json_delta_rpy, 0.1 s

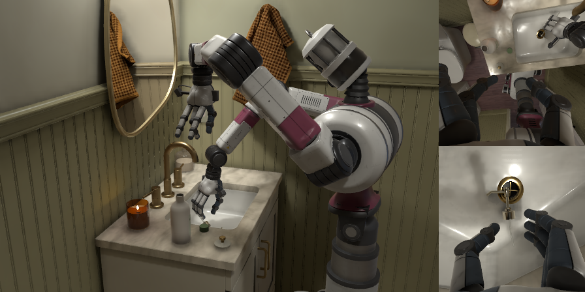R 619 -70 81, 14 7 -99, 41 91 12, 43, tips 0 -31 145, 23 30 147, 0 30 147, -23 30 147. L 489 156 480, 0 0 -100, 0 -100 0, 49, tips 0 35 145, 23 -102 129, 0 -33 147, -23 -102 129. Camera -231 1289 851, 48 -82 -30, -86 -50 0

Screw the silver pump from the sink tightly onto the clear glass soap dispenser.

{"right": {"position": {"x": 0.0, "y": -0.1, "z": 0.0}, "grip": 0.35}}
